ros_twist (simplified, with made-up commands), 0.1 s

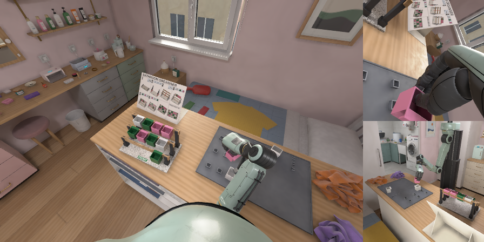R 580 -68 185, 33 -13 -93, 60 79 11, 0, tips 19 46 148, 30 63 150, 9 64 149, -13 52 67. Base. Camera 105 28 845, 64 24 -73, 35 -94 0

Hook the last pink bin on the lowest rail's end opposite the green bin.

twist: {linear: {x: -0.043, y: 0.234, z: 0.023}, angular: {x: 0.03, y: 0.05, z: 0.53}}
gripper: {position: 0.000}
thumb: {thumb_x: 0.000, thumb_y: 0.000, thumb_z: 0.000}
index: {index_x: 0.000, index_y: 0.000, index_z: 0.000}
middle: {middle_x: 0.000, middle_y: 0.000, middle_z: 0.000}
ring: {ring_x: 0.000, ring_y: 0.000, ring_z: 0.000}
cmd_vel: {linear: {x: 0.000, y: 0.000}, angular: {z: 0.00}}
